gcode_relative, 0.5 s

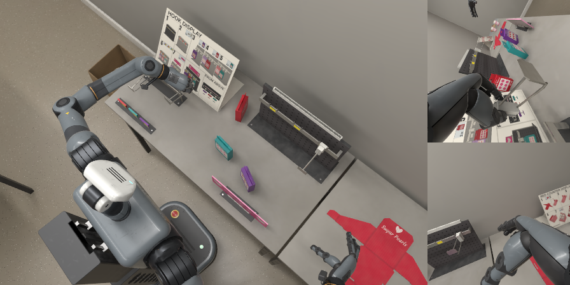R 480 -472 360, 32 71 -63, 91 -42 -2, 96, tips 17 -13 122, 29 106 123, 6 107 125, -18 107 121. L 541 362 171, 49 3 -87, -24 96 -10, 8, tips 16 -28 123, 25 -60 125, 6 -45 64, -14 -43 56. Base. Camera 176 -340 1584, 19 29 -94, 76 -65 -5

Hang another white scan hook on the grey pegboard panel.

T2 G91 G1 X33.5 Y-108.8 Z24.5 A0.3 B0.7 C-2.3 S0.0
